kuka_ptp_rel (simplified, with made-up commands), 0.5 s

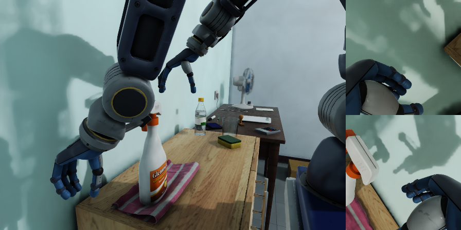R joints -5 0 -25 125 41 30 -64, 601 -206 292, 0 0 -100, 97 22 0, 80, tips 13 -7 104, 18 85 105, 4 86 106, -11 86 102. L joints -2 22 5 132 -130 16 144, 650 100 132, 0 0 -100, -98 -18 0, 25, tips 12 -20 105, 17 -58 105, 3 -58 105, -11 -58 102. Torso joints 531. Camera 348 343 352, 43 -88 -22, -90 -44 0

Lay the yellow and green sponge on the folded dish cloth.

R: PTP_REL {A1 13.50, A2 10.43, A3 -9.87, A4 -6.15, A5 13.08, A6 20.34, A7 -35.26}
R: GRIP(79.9)
L: PTP_REL {A1 0.08, A2 0.08, A3 0.11, A4 0.01, A5 -0.12, A6 0.09, A7 0.11}
